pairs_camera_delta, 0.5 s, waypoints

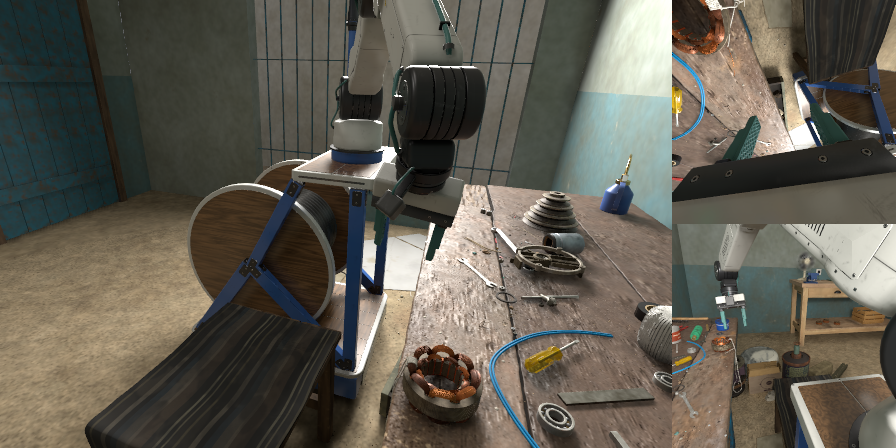R 106 30 544, -3 73 68, -93 -28 25, 70. Camera 1074, 3 -93 -38

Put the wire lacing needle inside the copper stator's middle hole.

position x=+49 y=+106 z=-16 rotation rx=-7.9 ry=+10.5 rz=-0.2 grip=-54
